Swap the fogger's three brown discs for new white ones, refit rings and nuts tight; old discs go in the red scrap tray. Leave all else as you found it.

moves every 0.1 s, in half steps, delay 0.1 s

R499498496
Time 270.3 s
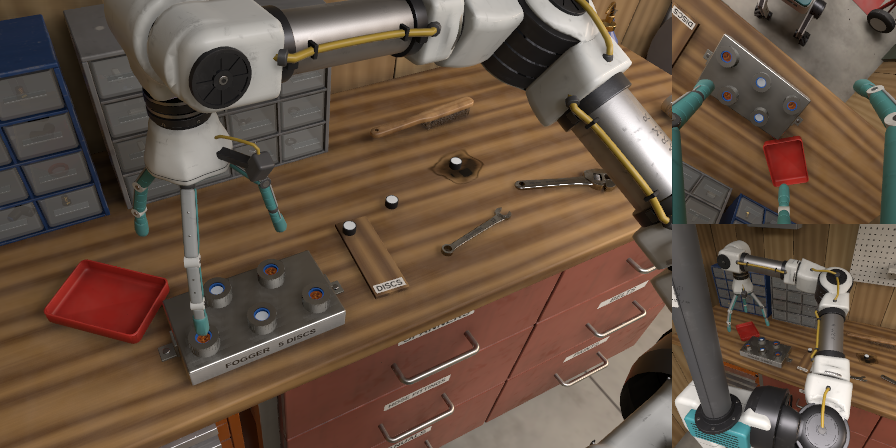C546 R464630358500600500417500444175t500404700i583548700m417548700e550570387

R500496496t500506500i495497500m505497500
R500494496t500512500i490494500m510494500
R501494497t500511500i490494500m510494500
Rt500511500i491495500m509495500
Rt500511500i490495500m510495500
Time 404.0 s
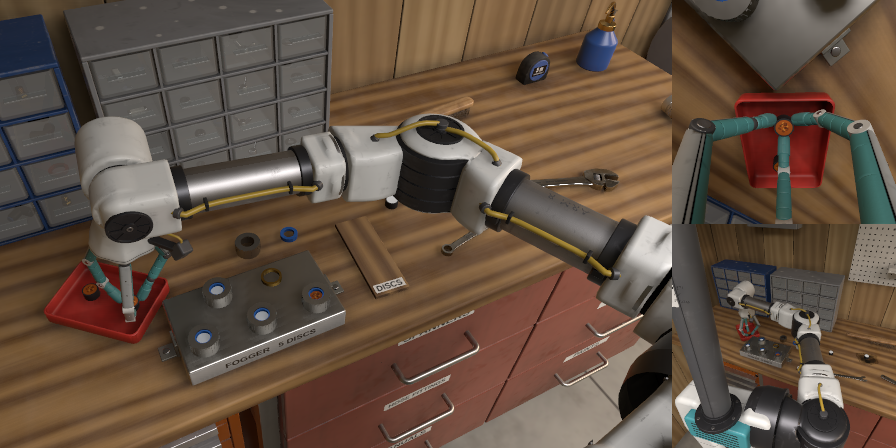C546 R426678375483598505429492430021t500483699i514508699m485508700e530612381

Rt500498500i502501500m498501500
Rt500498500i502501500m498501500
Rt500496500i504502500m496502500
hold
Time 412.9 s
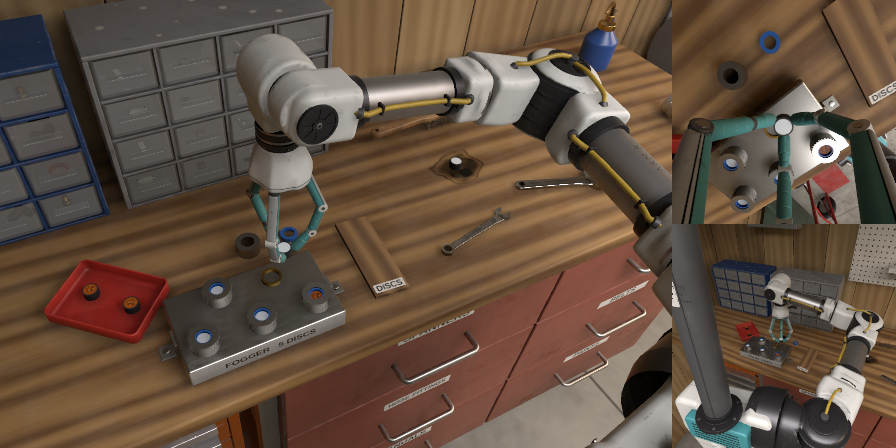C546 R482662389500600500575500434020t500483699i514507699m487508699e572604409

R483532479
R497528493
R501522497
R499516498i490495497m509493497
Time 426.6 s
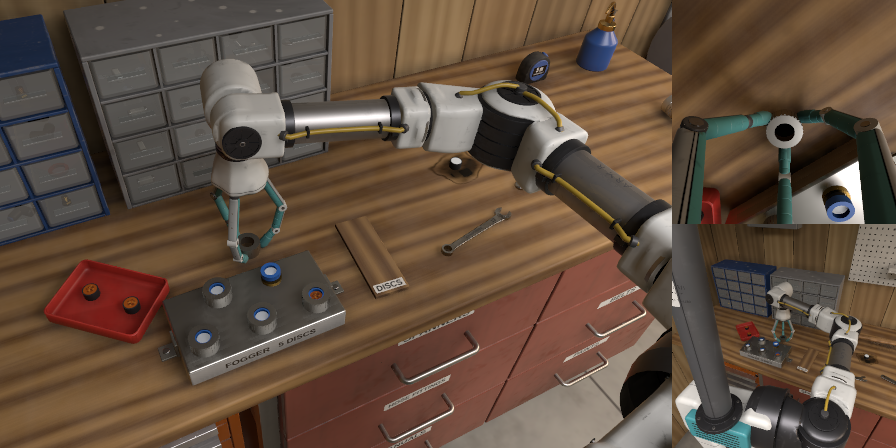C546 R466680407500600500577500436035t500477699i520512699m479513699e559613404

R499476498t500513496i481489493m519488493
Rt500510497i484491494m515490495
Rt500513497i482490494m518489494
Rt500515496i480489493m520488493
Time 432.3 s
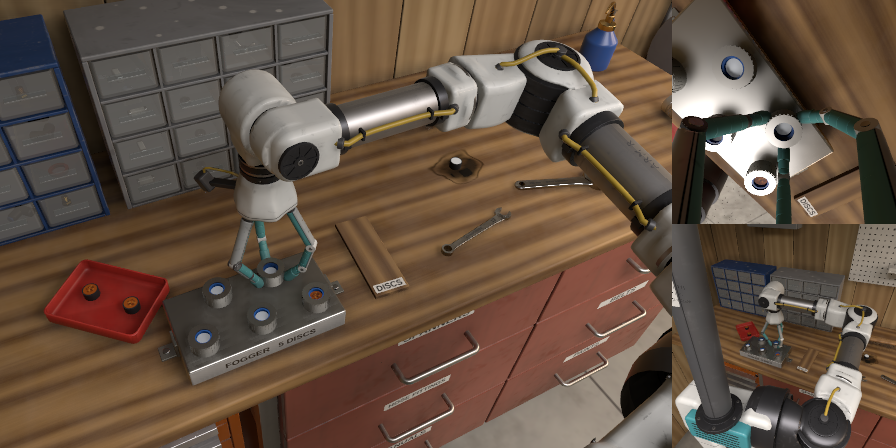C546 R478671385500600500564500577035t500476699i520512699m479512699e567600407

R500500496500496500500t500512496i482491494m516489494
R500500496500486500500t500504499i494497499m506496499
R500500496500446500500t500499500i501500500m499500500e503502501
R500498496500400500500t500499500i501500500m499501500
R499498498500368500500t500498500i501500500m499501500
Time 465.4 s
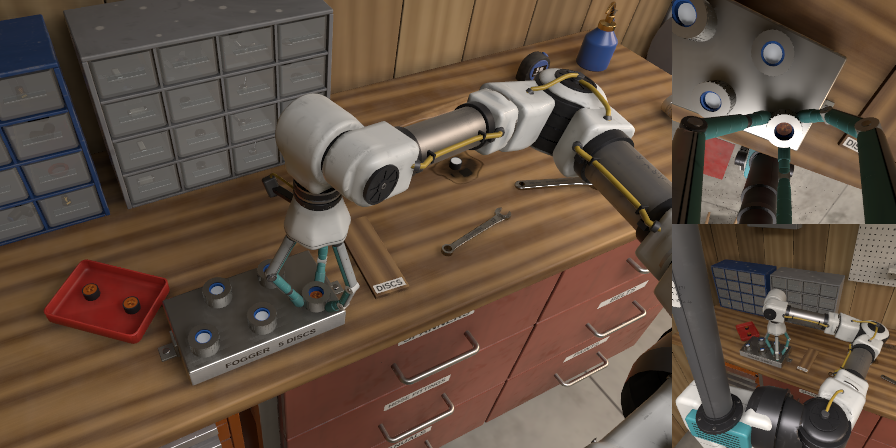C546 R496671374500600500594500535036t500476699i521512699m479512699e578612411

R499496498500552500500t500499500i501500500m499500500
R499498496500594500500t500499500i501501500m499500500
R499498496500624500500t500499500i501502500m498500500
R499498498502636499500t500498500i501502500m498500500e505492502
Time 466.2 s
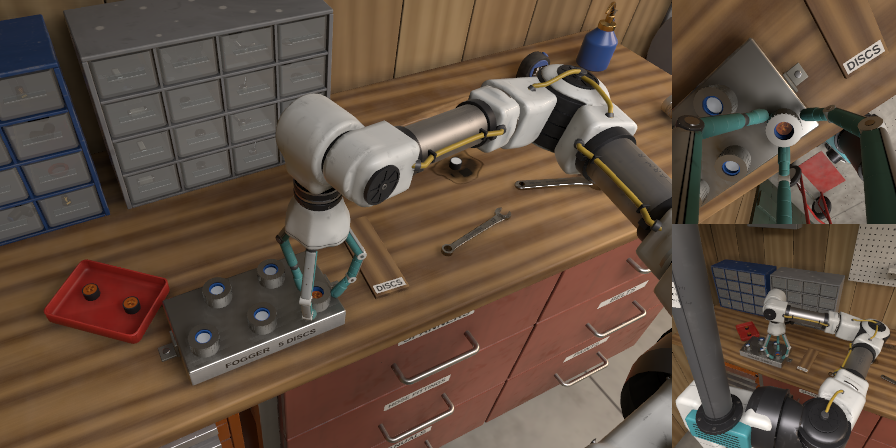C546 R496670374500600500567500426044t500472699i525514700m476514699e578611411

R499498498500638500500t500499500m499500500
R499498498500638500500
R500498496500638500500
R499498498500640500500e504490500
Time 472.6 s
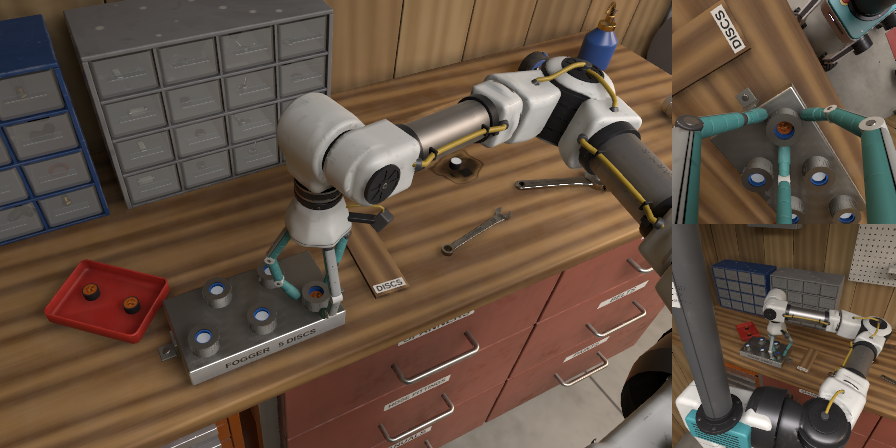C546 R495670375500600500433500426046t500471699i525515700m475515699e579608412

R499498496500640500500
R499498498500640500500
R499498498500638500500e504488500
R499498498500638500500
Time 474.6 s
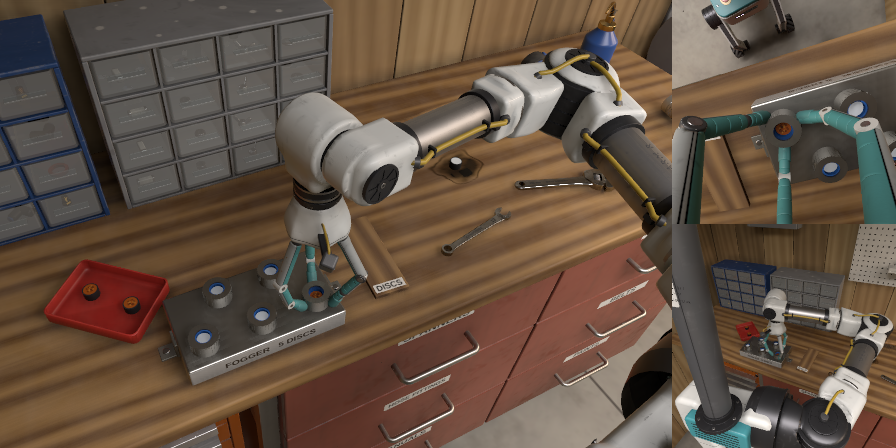C546 R495670374500600500403500524035t500476699i520511699m479513699e579605411

R499494498500358500500e503506501
R499494498501358502500
R499494498501358502500
R499494498500358500500
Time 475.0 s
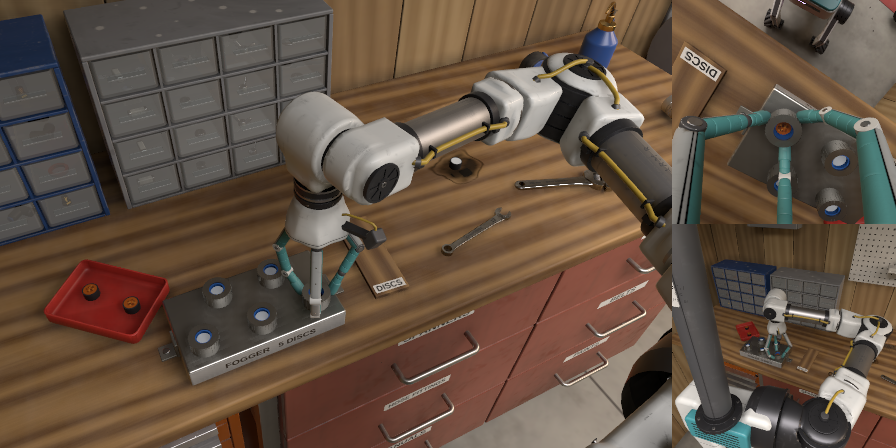C546 R496670374500600499418500442035t500476699i520511699m480513699e579607411

R497494499502358499500
R497494499502358499500
R499494496501358502500e500506500
R499494496500358500500
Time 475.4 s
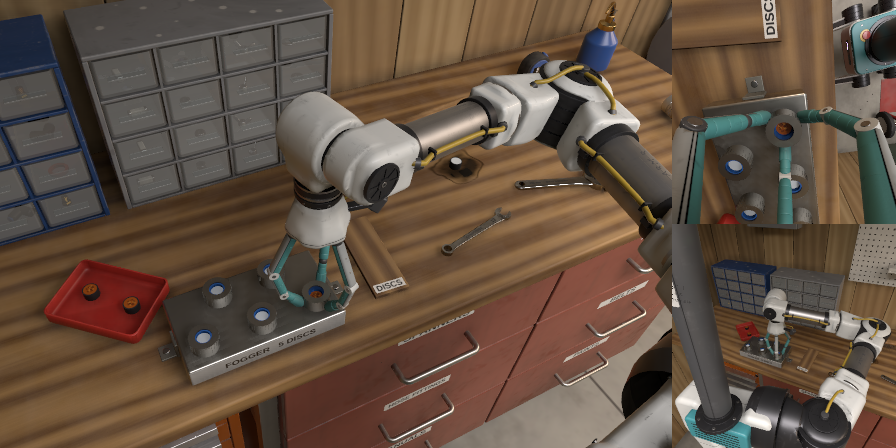C546 R496670374500600500490500400035t500476699i520512699m480513699e578609411

R499492496500358500500
R497492497500358500500i478487492m523487492
R499492496501358502500e503506501
R499492496501358502500e503504501
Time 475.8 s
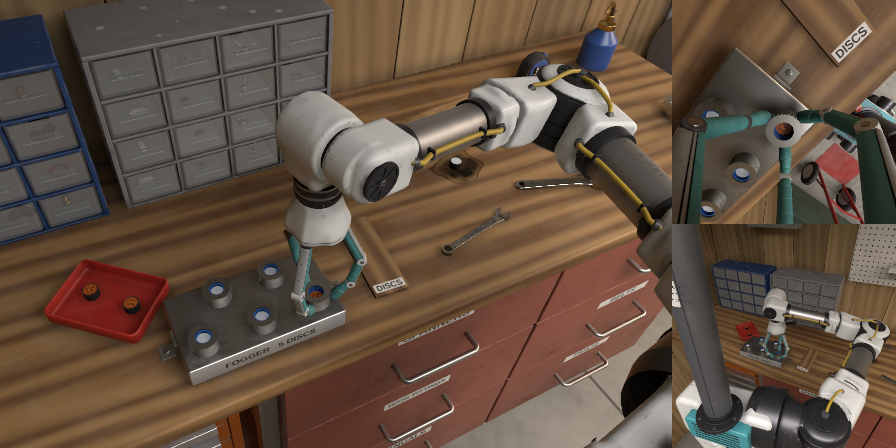C546 R496670375501600499569499427035t500477699i520512699m480514699e578611411

R499492496501358502500e503504501
R499492496500358500500e500506500
R499492496500366500500
R499492496500406500500
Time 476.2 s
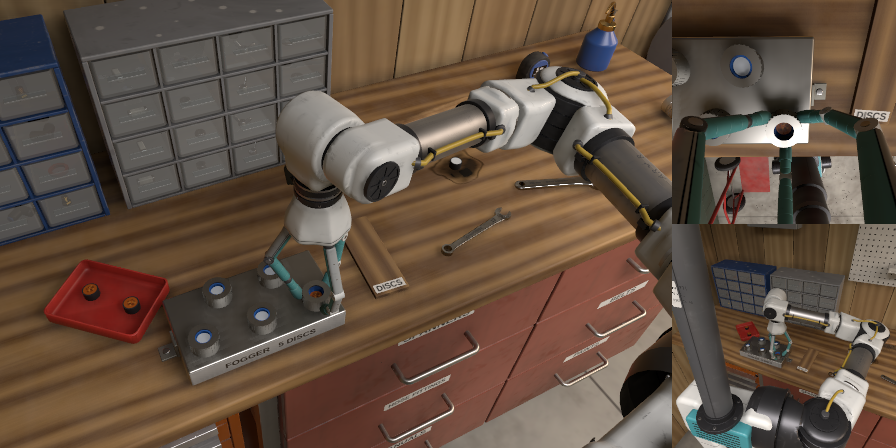C546 R495669375500600500600500504035t500477699i520511699m480514699e578612411

R500498496500452500500
hold
hold
hold
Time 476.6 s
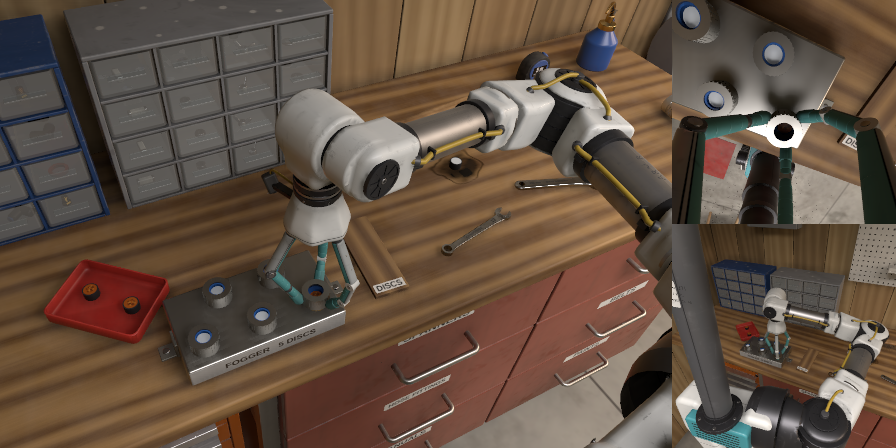C546 R495669374500600500594500534035t500477699i520511699m480514699e578612411

R501480497
R498464501502502499500
R488454518502516499500
R474460538500532500500e497458497
R456472569500550500500i477488491m522485491e492450495
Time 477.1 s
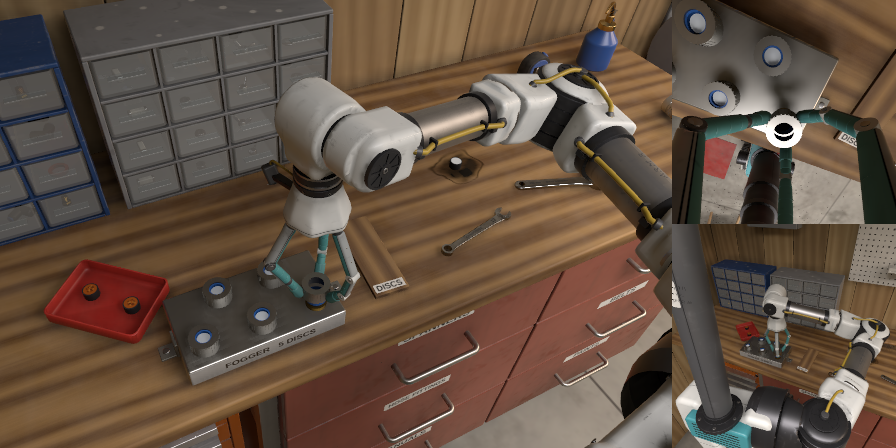C546 R495665375500600500595500532035t500477699i520511699m480514699e577610411

R443482593500562500500e486458492
R435490604500572500500e472478489
R433498609501576502500e465492488
R436510602503578501500
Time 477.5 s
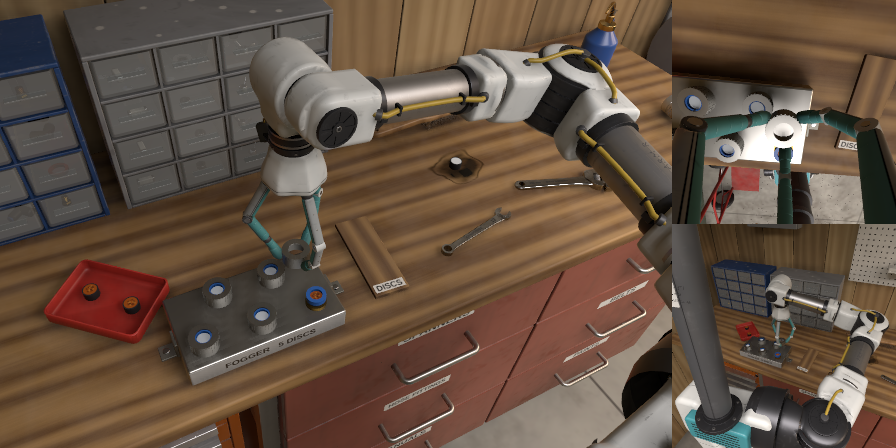C546 R486661390501600499600499498035t500476699i520512699m479514699e574603410

R443526593503576501500
R455554573503570501500
R467578553503562501500
R482582531503546501500
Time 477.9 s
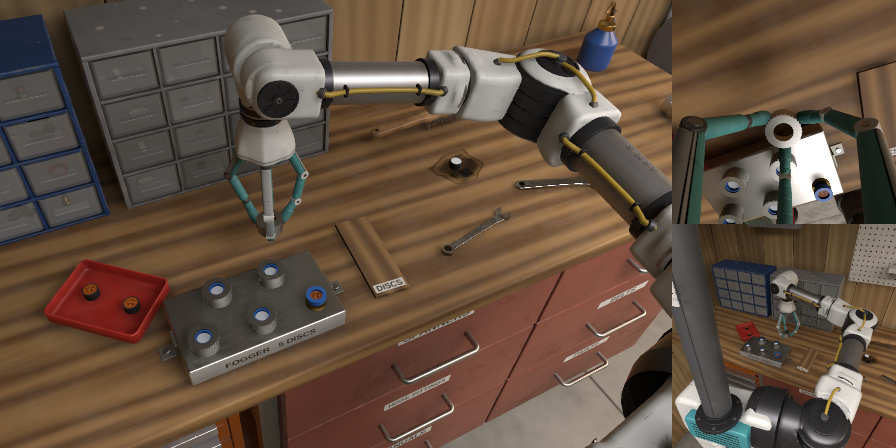C546 R476666407500600499589499454035t500476699i520512699m479514699e567604407

R490568513503532501500
R496544501
R499526498t500512497i483491495m518490494e498510501
R500512496t500504499i494497498m506496498
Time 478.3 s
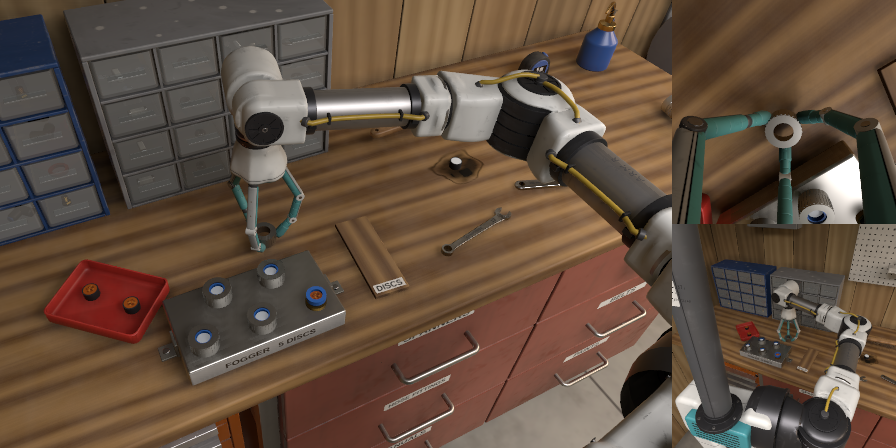C546 R473679411500600500576500435035t500476699i520512699m479514699e565611407

R501504497500500500500t500499500i501500500m499500500
Rt500499500i501501500m499500500
Rt500498500i501501500m499501500
Rt500498500i502501500m499501500
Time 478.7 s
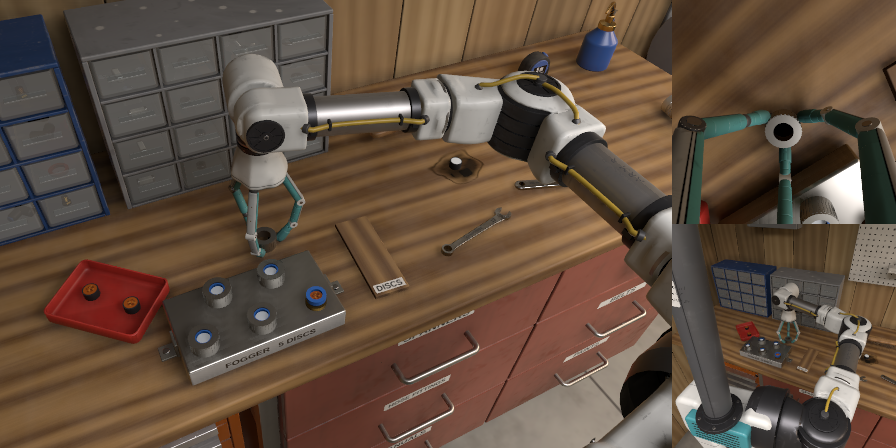C546 R473680411500600500575500434039t500475699i521513699m477514699e565611407

Rt500497500i502501500m498501500
Rt500498500i502501500m498501500
Ri503501500m498500500
Rt500499500
Ri502501500
Rm499500500
hold
Rt500499501
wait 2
R499480496
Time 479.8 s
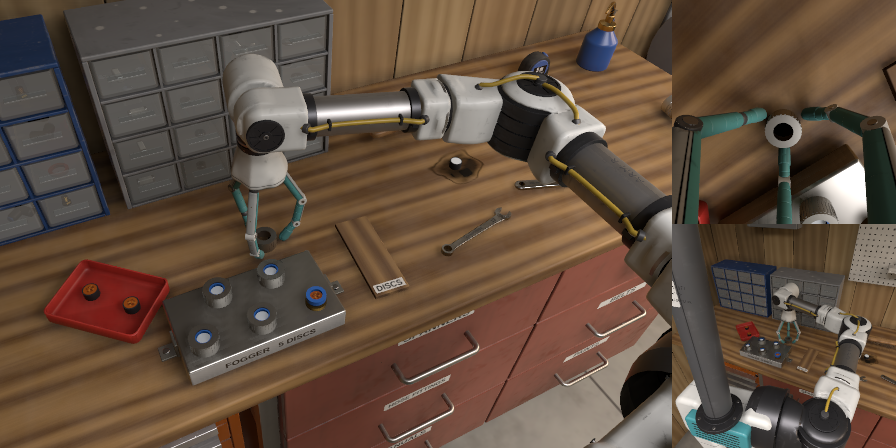C546 R473680411500600500575500434048t500469700i526515699m474515699e565611407

R500460496
R503434490
R508420482t500504500i498499500m502498500
R520416462t500503499
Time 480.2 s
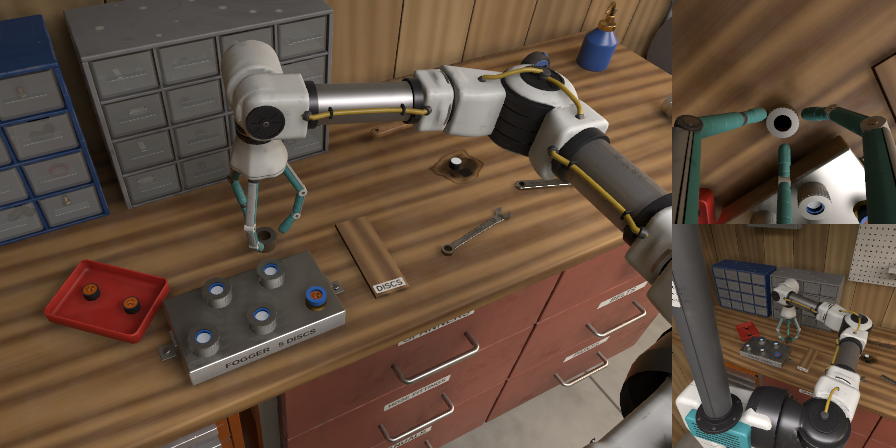C546 R473673410500600500575500434048t500470700i526515699m474515699e565609407

R535424440t500507498i492495498m508495498e524462508
R549448417t500501500i499500500m501500500e539472513
R558470400t500504499i496498499m504498499e542484514
R563490392t500499501i501501501m498501501e542496514
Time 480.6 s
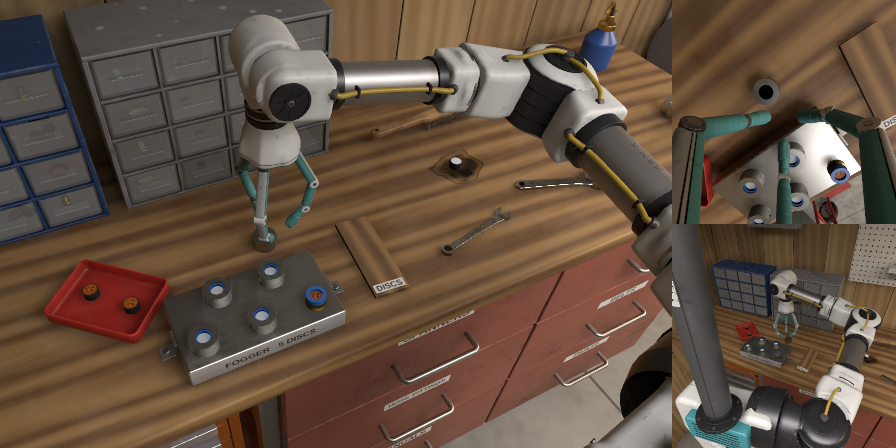C546 R480662400499600500575501434038t500475699i522513699m478512699e570602408

R565498389e539500513
R562504393t500498501e531500509
R557512403
R540524431
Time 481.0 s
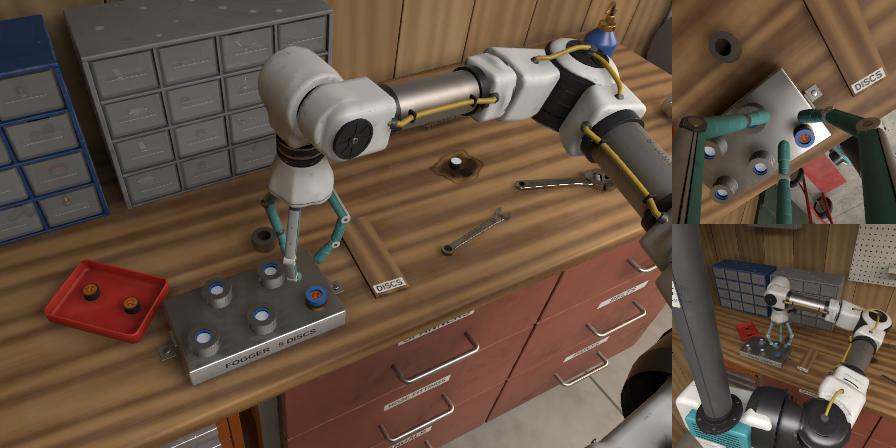C546 R491662382499600501575501434039t500474700i522513699m478513699e577601410

R524536456
R509536479
R503528490
R500514496
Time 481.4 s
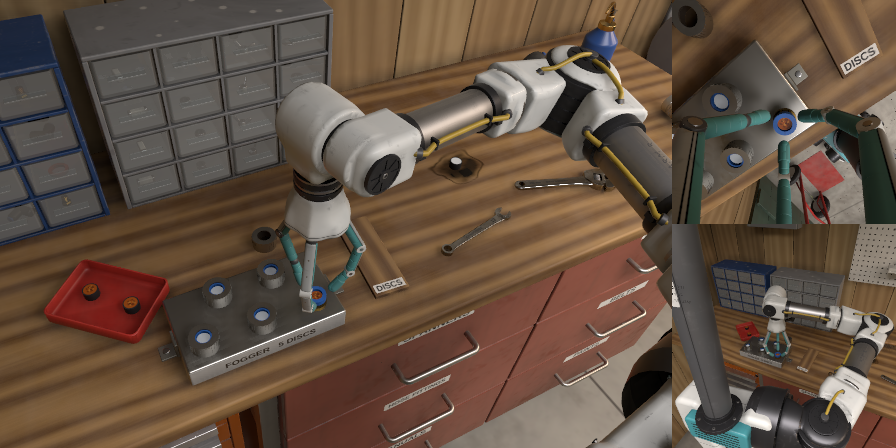C546 R495667374500600500575500434039t500474700i522513699m478513699e579604411

hold
R499500498
Rt500503500i498499500m502499500
Rt500505500i496498500m504498500
Rt500505500i496498500m504498500
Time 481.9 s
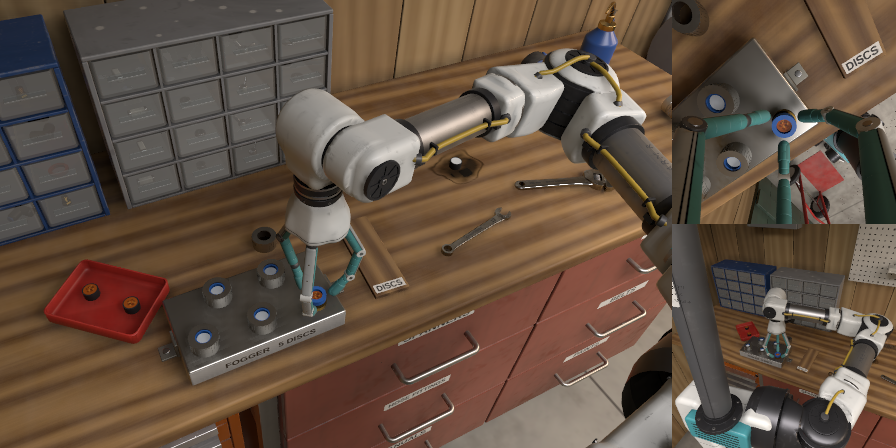C546 R495669374500600500575500434038t500475700i522513699m478513699e579605411

Rt500505500i496498500m504498500
Rt500505500i496498500m504498500
Rt500501500i496497500m504498500
Rt500503499i497497499m503498499
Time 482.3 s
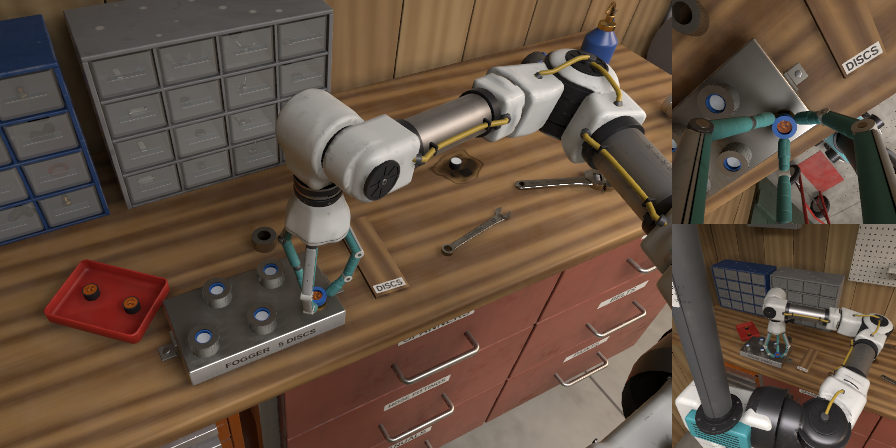C546 R495669374500600500575500434027t500481700i517511700m482510700e579605411

Rt500507498i492495497m508495497
Rt500509497i490495496m510494496
R499494498
R499488496
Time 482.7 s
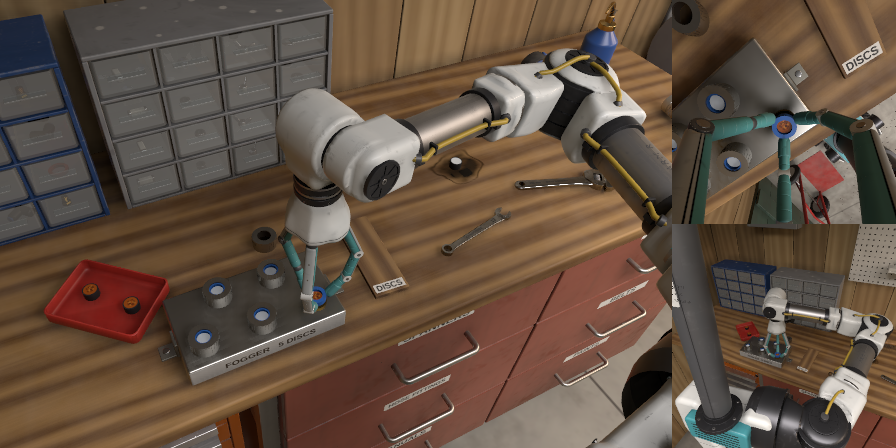C546 R495669374500600500575500434025t500482699i516510699m483510699e579605411

R499480496i490494497
R500476496
R501480497
hold
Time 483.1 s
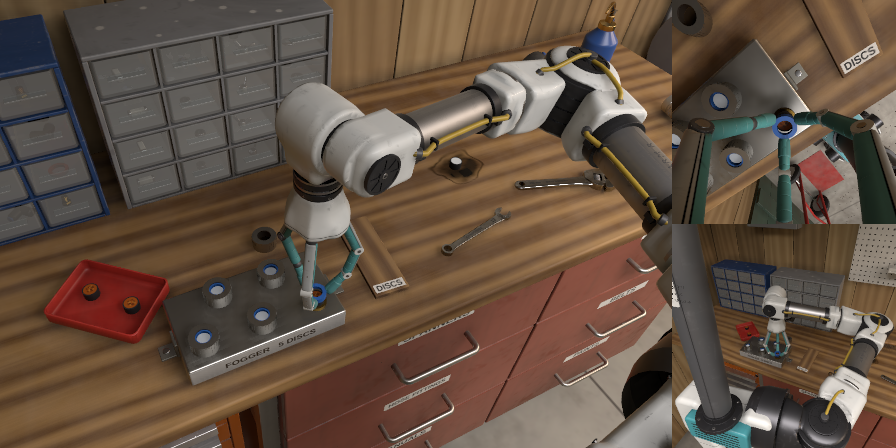C546 R495666374500600500575500434025t500483699i516510699m483510699e579604411

hold
hold
R487486505
R472476515
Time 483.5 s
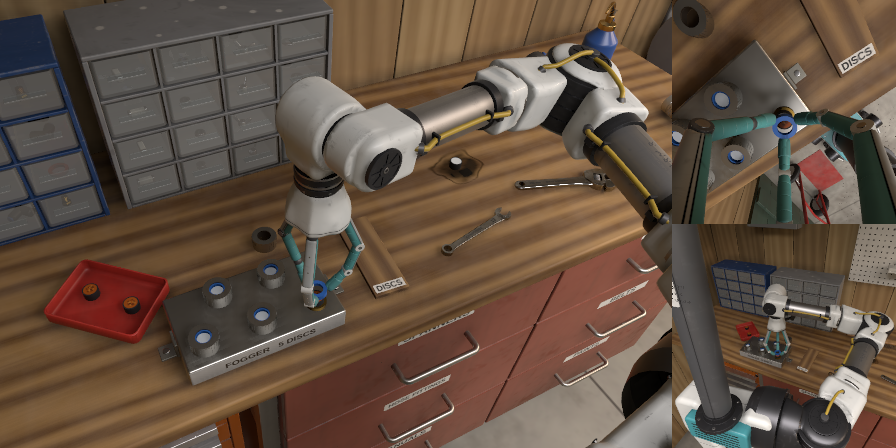C546 R496665374500600500575500434025t500483699i516510699m483510699e579603411

R443474535
R421480552
R405488565e433494477
R398494569e429494472
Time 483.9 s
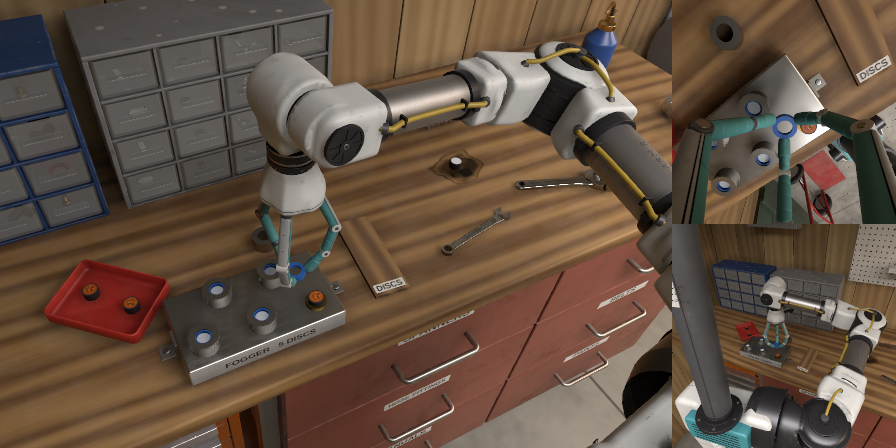C546 R485661381500600499575499434025t500483699i516510699m483510699e573602409

R396496570
R397500567
R406516562
R416534556
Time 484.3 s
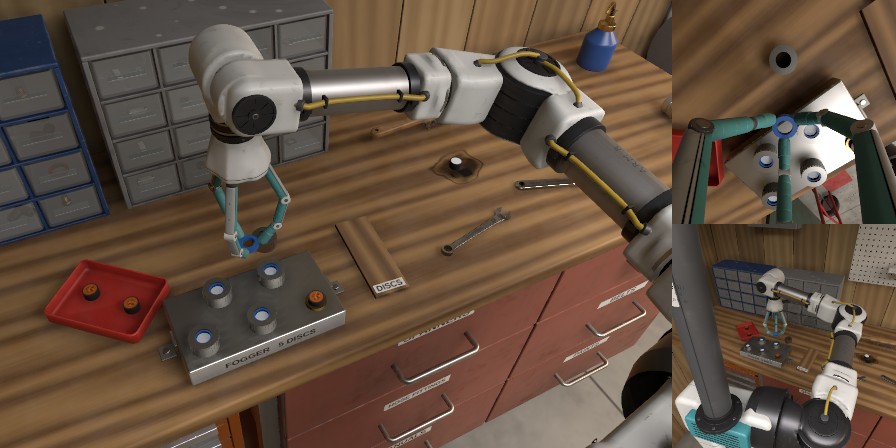C546 R467661394501600499575499434025t500483699i516510699m483510699e559601403

R436562544
R452580531e458538475
R472580517
R488564507
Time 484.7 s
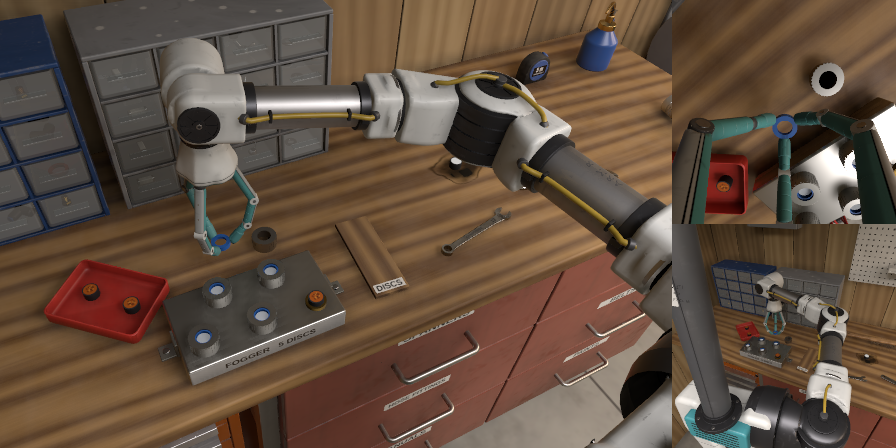C546 R456672402501600499575499434025t500483699i516510699m483510699e548606397

R497542499
R501526497t500505498i492495497m507495497
R501512497t500502499i497498499m502498499
Rt500499500i501500500m499500500
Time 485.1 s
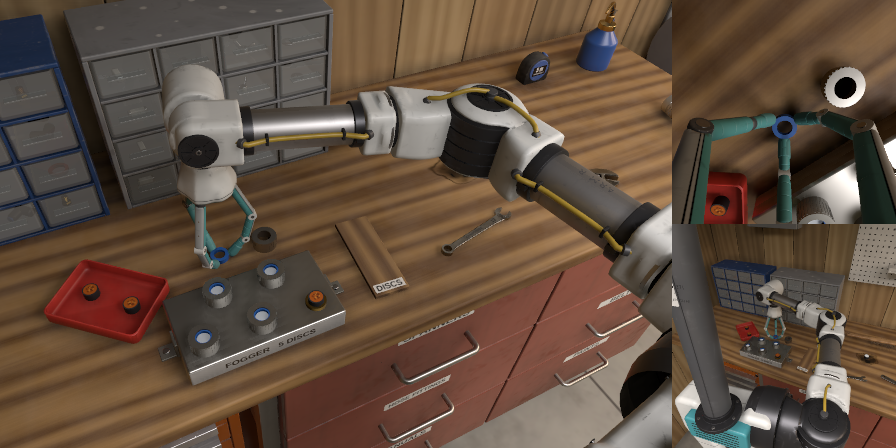C546 R455680402500600500575500434025t500482699i516510699m483510699e547610397

Rt500499500i501501500m499501500
Rt500498500i502501500m499501500
Rt500498500i502501500m498501500
Rt500495500i504502500m496502500
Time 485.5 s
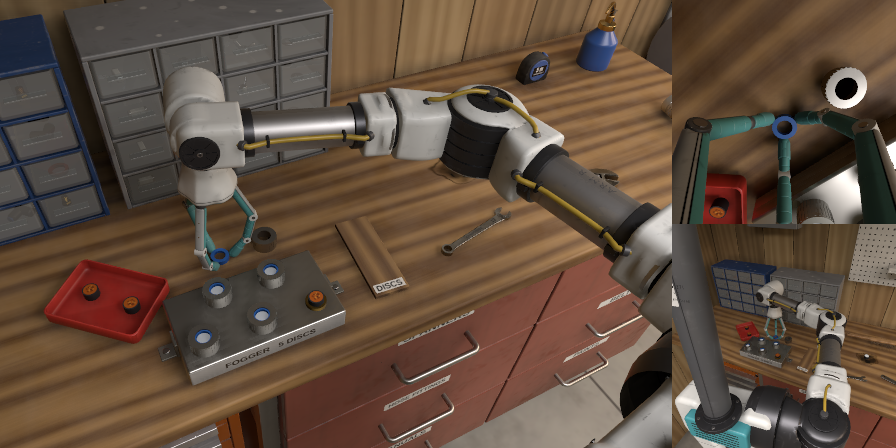C546 R455681402500600500575500434030t500480699i518511699m481511699e548611397

Rt500495500m497502500
hold
hold
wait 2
R500476496
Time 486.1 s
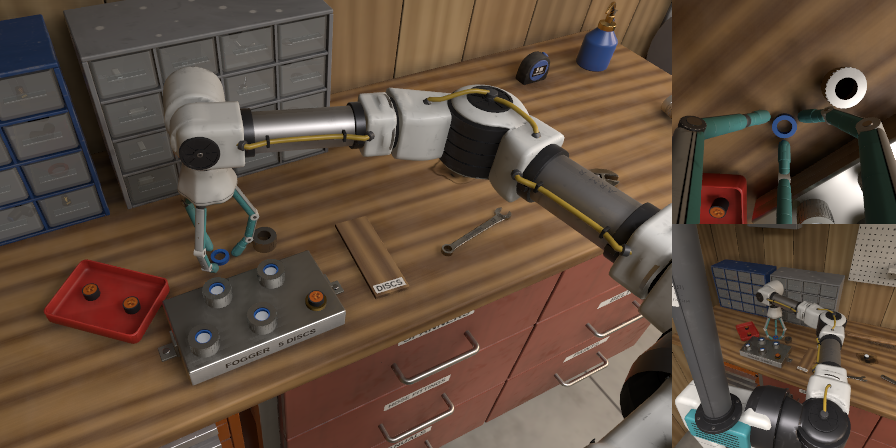C546 R455681402500600500575500434038t500475699i522513699m478513699e548611397

R504452494t500502500i498498500m502499500
R516418485i497498499m503498499
R533402474t500506499i491495498m509495498
R553412460t500499500i499500500m500499500e544456526
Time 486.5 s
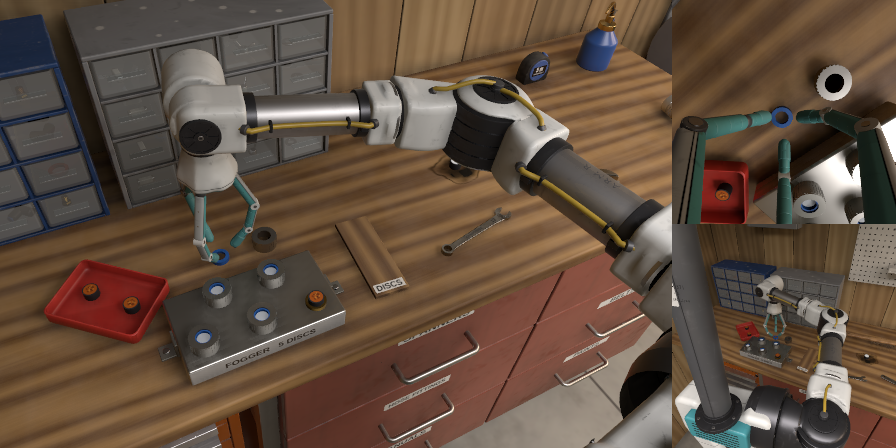C546 R457672401500600500575500434033t500477699i519511699m481511699e548608397

R572436449t500503499i496498499m504498499e560466535
R589466436t500499501i504502501m496502501e571482539
R600484427e582496541
R607494422e581502537
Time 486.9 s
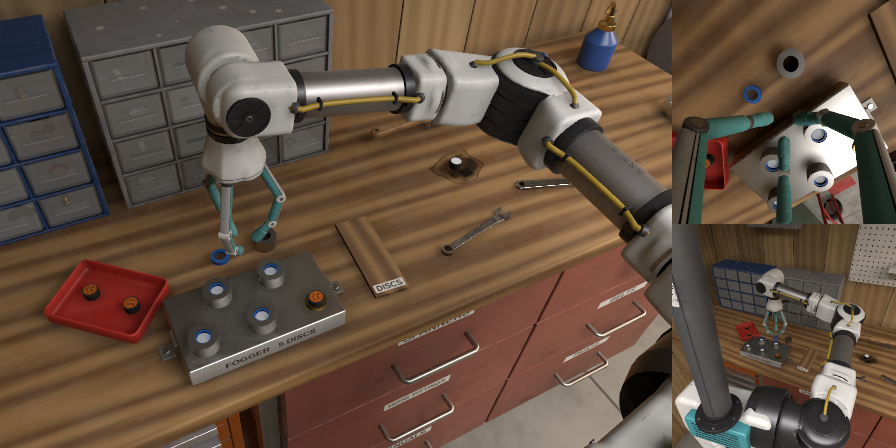C546 R469661392499600501575501434029t500478699i518510699m482510698e559601403

R608498420e577506533
R602508424e570506527
R592518432
R567532451
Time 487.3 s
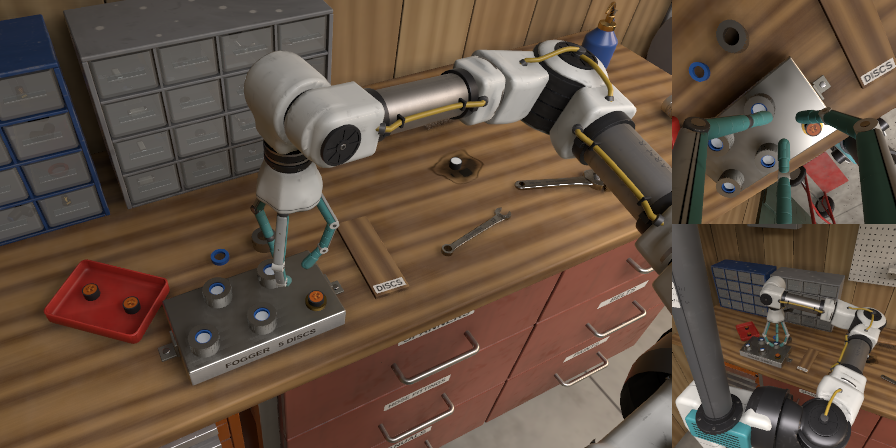C546 R488662379499600501575501434033t500477699i520511699m480511699e573601409

R540542470
R516540485
R503530492
R500516496
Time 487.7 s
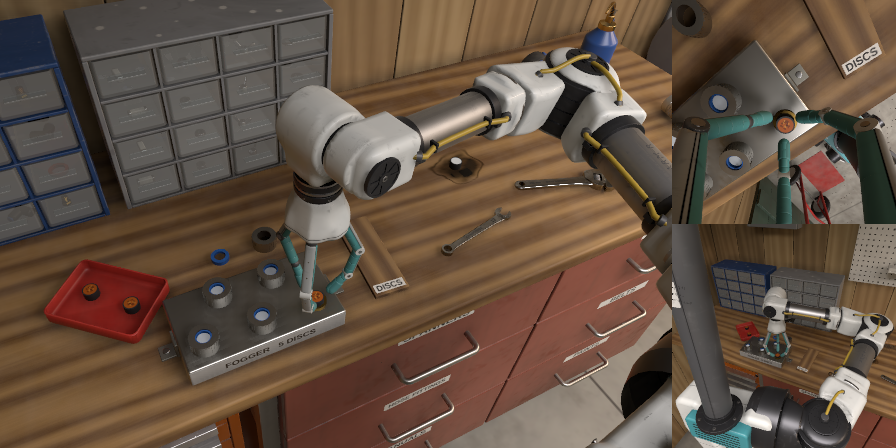C546 R495669375500600500575500434033t500477699i520511699m480511699e579605411

hold
hold
Rt500503500i498499500m501499500
Rt500505500i497498500m503498500
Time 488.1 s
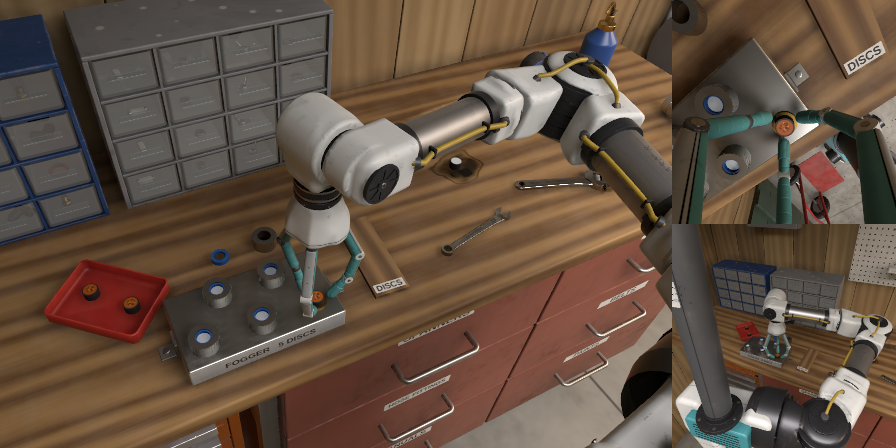C546 R495670374500600500575500434033t500478699i519511699m480511699e579606411

Rt500505500i497498500
Rt500505500i497498500m503498500
Rt500505500i497498500m503498500
Rt500501500i497498500m503498500
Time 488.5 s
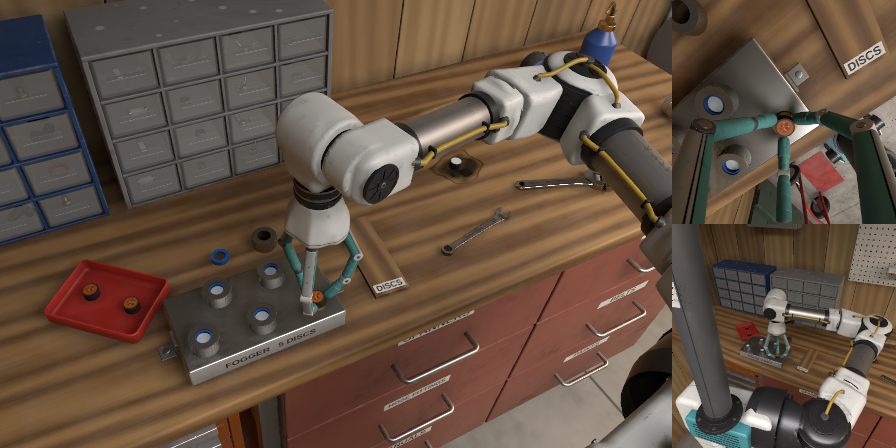C546 R495670374500600500575500434022t500484700i516509699m484509699e579606411

Ri501500500m500501500
Rt500505498i495497498m504498498
Rt500510497i490494497m509495497
Ri489494496m510494497
hold
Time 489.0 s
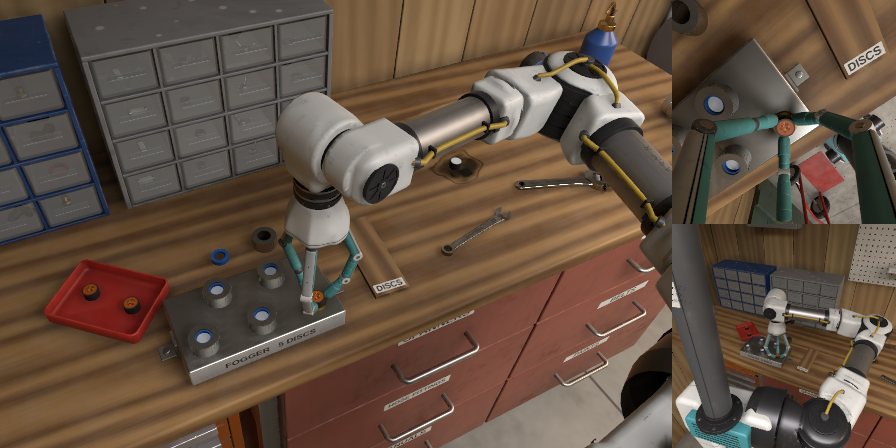C546 R495670375500600500575500434020t500486699i515509699m485509699e579606411

R500494496
R499488496
R499480496
R499476496
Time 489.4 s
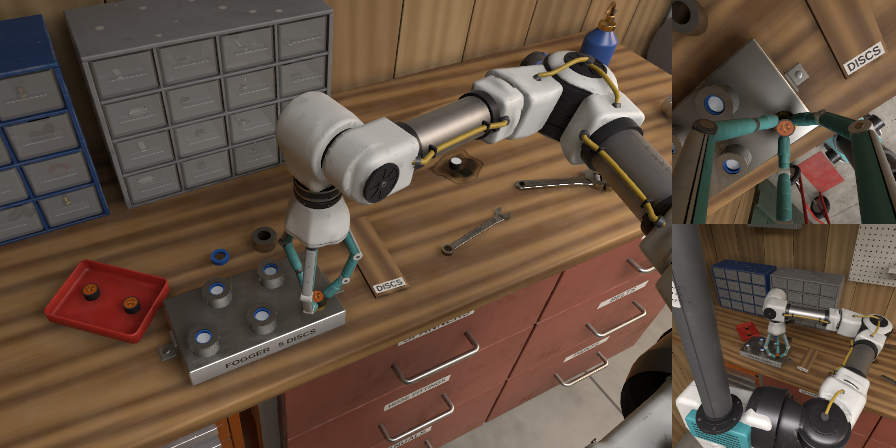C546 R495670375500600500575500434020t500486699i515508699m485509699e579606411

R500480496
hold
hold
R499498498
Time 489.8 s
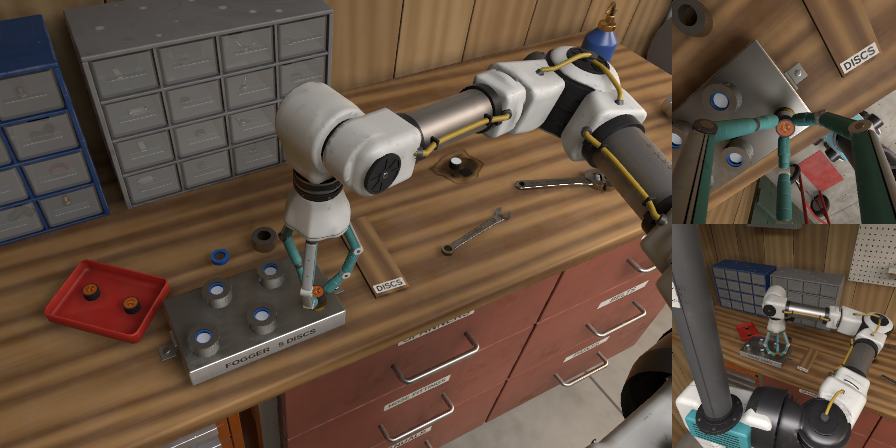C546 R495667374500600500575500434020t500486699i515509699m485509699e579604411

hold
R497496499
R487484499501502502500
R468470500502502506500
R432466502503502507500
R402472506504502509500
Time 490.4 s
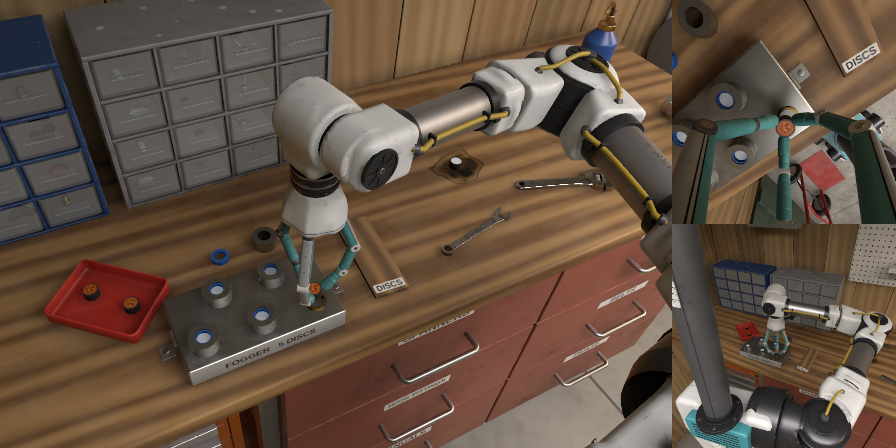C546 R493665375499600500575501434020t500486699i515509699m485509699e577603411

R379486508504504511500e419492469
R371494509505504513500e418496465
R369496510505504513500e418496461
R369498510506504515500
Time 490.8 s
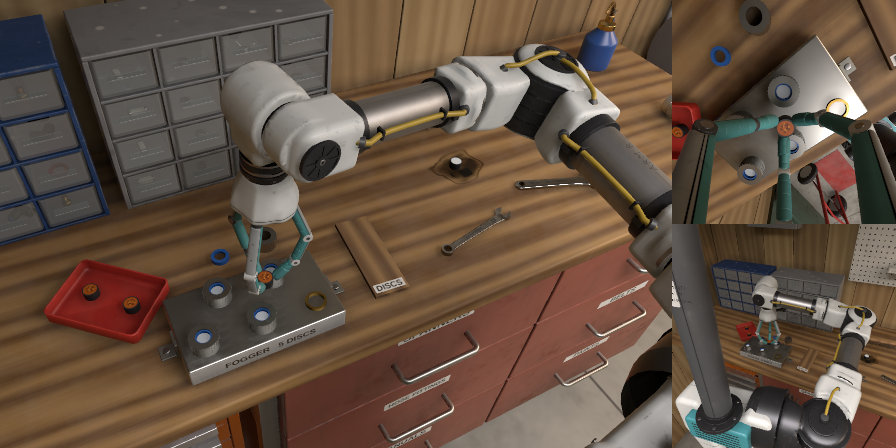C546 R474661376493600502574506433020t500486699i515509699m485509699e564601406

R369498510506504515500
R369500510506504515500
R368498508506504515500
R369500510506504515500
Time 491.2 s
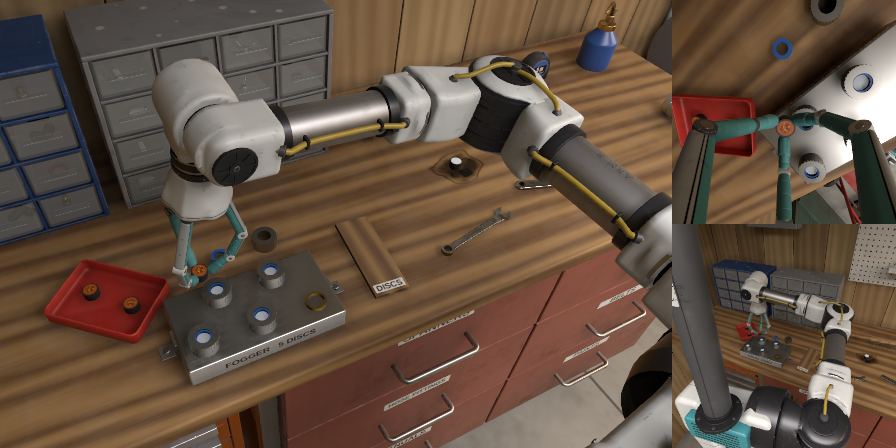C546 R450661379486599505571514431020t500486699i515509699m485509699e549602397

R372502508504504516500
R383508509503504514500
R408516506505504513500
R437520503504504511500
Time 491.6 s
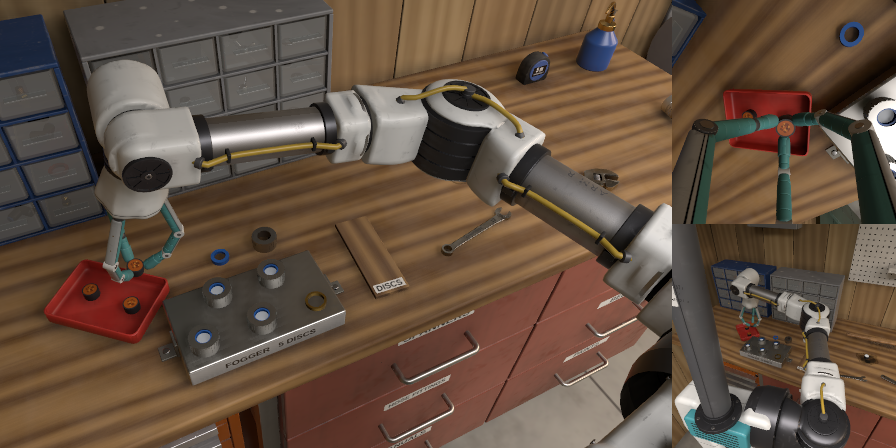C546 R427662381479597507568520430020t500486699i515509699m485509699e534603384

R467516502
R487508501
hold
hold
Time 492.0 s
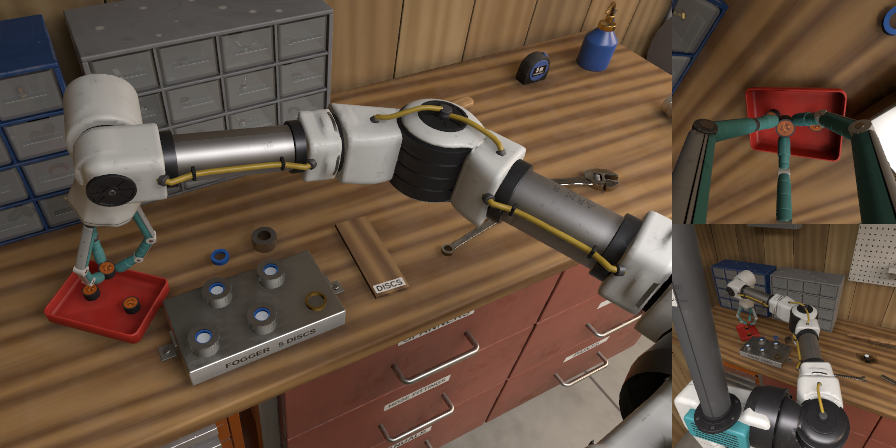C546 R419665382474596509566524429020t500486699i515509699m485509699e529605379

hold
hold
Rt500507498m509493496
hold
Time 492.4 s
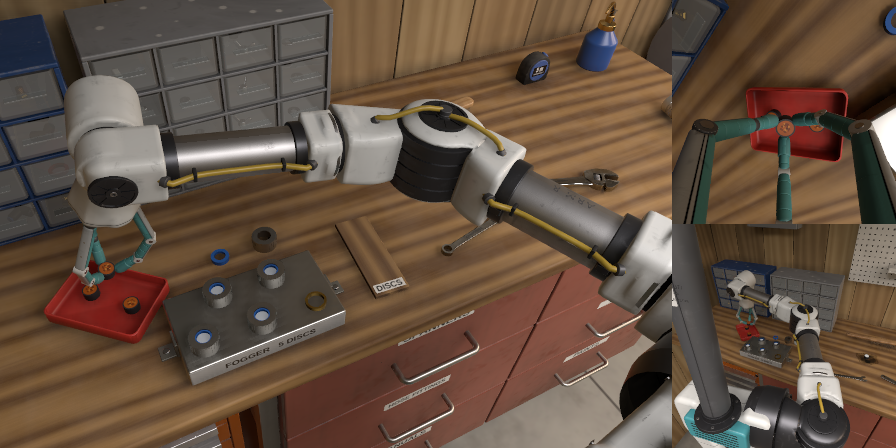C546 R419665382474596509566524429020t500486699i515509699m485509699e529605379

R503498497
hold
hold
hold
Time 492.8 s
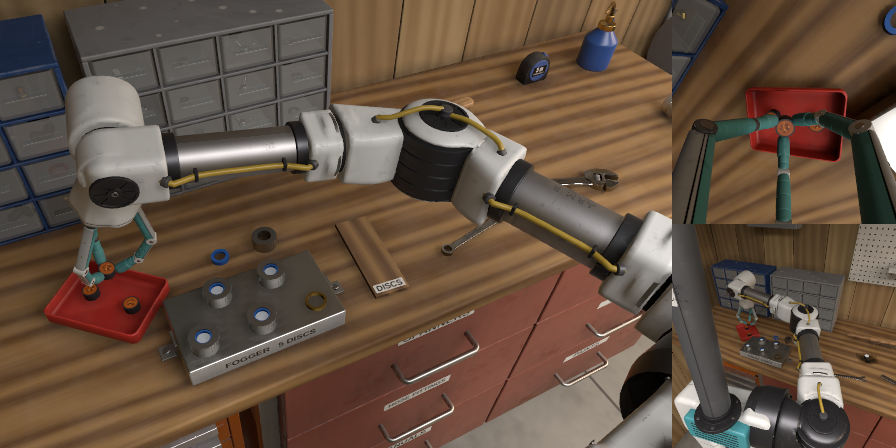C546 R419665381474596509566524429020t500486699i514509699m485508699e530605380

R501498497
hold
R501510497m510495497
R501530497e498512501
R500550496
R501556497
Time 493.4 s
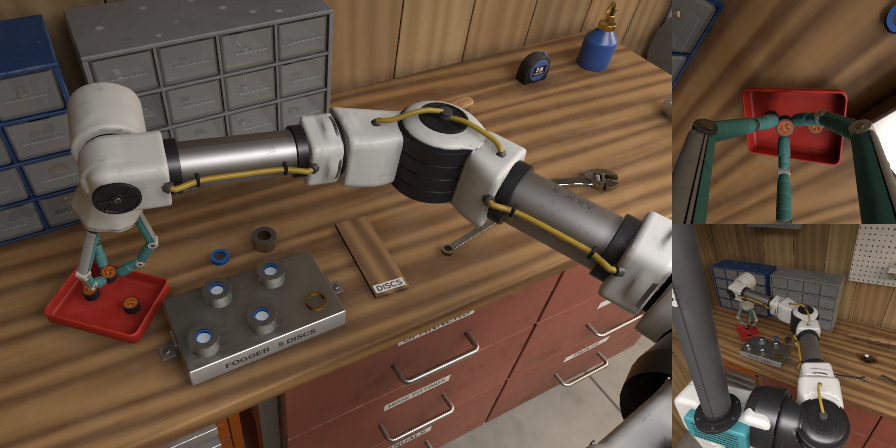C546 R419668381474596509566524429020t500486699i514509699m485508699e530606380

R500550496
R501536497
R501520497t500504499i495497498m505497498
R501508497t500499500i500500501m500500501
